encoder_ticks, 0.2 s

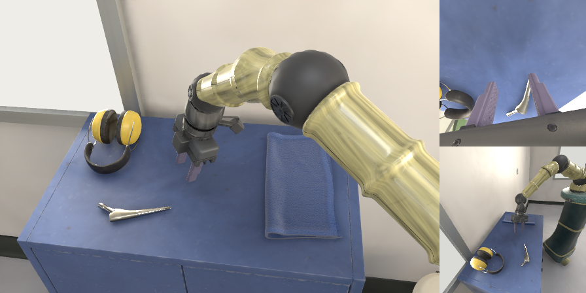R joints -6 64 -10 65 32 42 76, 740 60 93, 22 21 -95, -97 12 -20, 43. Torso joints 827. Camera 110 374 811, 61 -39 -69, -58 -81 -5
1981,2781,1935,2788,2411,2520,2910,43,827

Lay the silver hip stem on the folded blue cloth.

1916,2814,1899,2717,2418,2560,3042,43,827
